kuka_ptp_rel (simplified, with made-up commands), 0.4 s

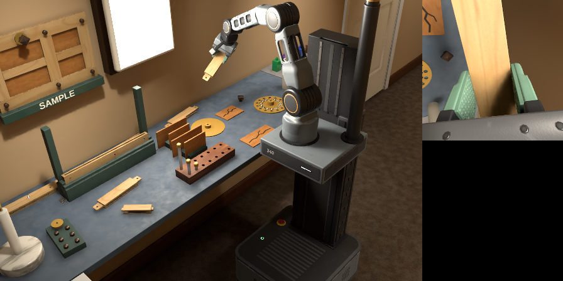R joints 101 18 99 7 35 -126, -34 -528 1106, -2 -48 -88, 35 -83 44, 45. Torso joints 542. Base. Camera 1351 881 1964, -56 -61 -56, -71 70 -5

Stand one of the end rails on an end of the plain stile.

PTP_REL {A1 0.15, A2 0.04, A3 -0.06, A4 0.21, A5 0.04, A6 -0.27}
GRIP(34.6)
SET_base({forward 121.8, left 0.0, turn_left -0.02})
